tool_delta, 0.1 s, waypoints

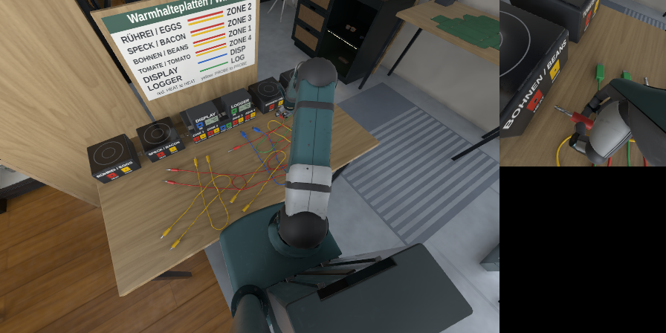R 158 756 743, -55 83 11, 79 47 40, 2, tips 18 35 106, 18 59 107, 6 45 62. Base. Head -20 60. Camera 1581, 0 87 50, 100 0 0

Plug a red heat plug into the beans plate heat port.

R503500501501499499498t501508496i501492496m500499501 B500500500
